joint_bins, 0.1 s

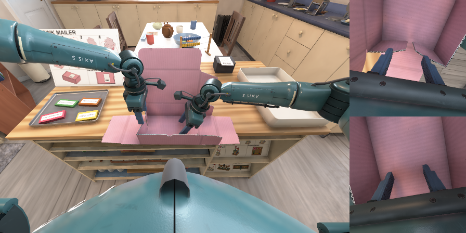R joints 83 33 -99 99 -87 56 -27, 447 -31 829, 0 42 -91, 100 -1 -1, 61. L joints 112 28 -124 99 -73 66 -29, 461 128 889, 0 2 -100, -100 2 0, 61. Torso joints 346. Base. Head 0 48. Camera 107 -1 1272, 67 0 -74, 0 -100 0

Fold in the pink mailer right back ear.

129 135 130 131 131 128 126 88 128 128 128 128 128 128 128 143 128 128 128 128 128 128
